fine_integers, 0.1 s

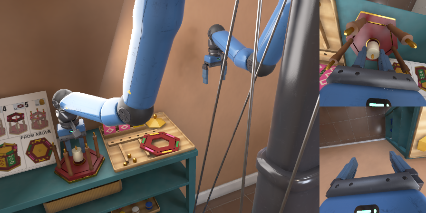R 553 -263 1004, 0 0 -100, 0 100 0, 94. L 465 438 882, 9 0 -100, 5 100 0, 37. Base. Camera -410 458 1450, 82 -36 -44, -42 -91 -5
55336,-26326,100412,-1,-31410,4,9400,46531,43763,88157,836,30531,-34,3650,0,0,0

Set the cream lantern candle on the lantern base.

55316,-26334,100423,0,-31414,2,9400,46485,43736,88005,834,30524,-31,3172,-3,10,-2
